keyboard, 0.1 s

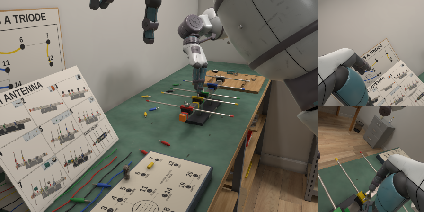R 156 348 1091, 1 100 -4, 4 -4 -100, 16, tips 21 32 153, 23 81 155, 9 56 78. L -71 45 606, -34 91 25, 72 42 -54, 119, tips 21 14 152, 30 -130 154, 6 -130 154. Base. Camera 498, 0 37 93, 100 0 0

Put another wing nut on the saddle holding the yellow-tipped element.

R> f3 x15
